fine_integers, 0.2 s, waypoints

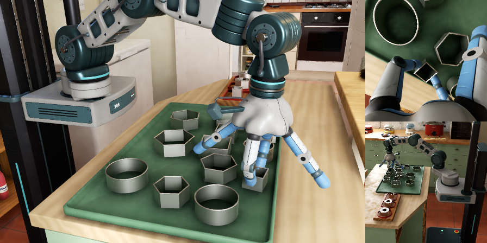R 629 -307 42, -6 1 -100, 18 98 0, 38, tips 0 -28 158, 123 0 139, 0 29 158, -123 0 139. Base. Camera 673 -891 383, -29 88 -38, 95 30 -3
62929,-30688,4195,-2797,-30653,-99,3802,0,-2781,15752,12319,0,13893,0,2921,15765,-12322,0,13890,0,0,0

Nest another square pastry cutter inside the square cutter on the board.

62932,-30696,5287,-2797,-30654,-97,2224,0,-2037,15397,11603,0,14507,0,1625,15214,-11588,0,14520,13,0,-2
